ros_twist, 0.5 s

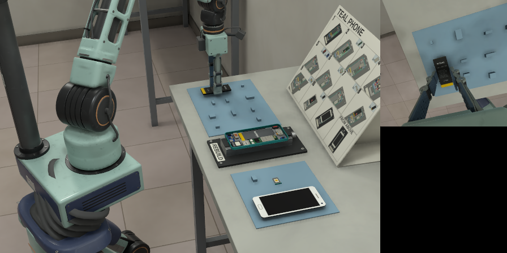R 532 145 31, 1 0 -100, -41 -91 -1, 37. Base. Camera -418 -1050 862, 48 69 -54, 80 -60 -5

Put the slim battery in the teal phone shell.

twist: {linear: {x: -0.027, y: -0.081, z: 0.063}, angular: {x: 0.00, y: 0.00, z: 0.00}}
gripper: {position: 0.033}
cmd_vel: {linear: {x: 0.000, y: 0.000}, angular: {z: 0.000}}
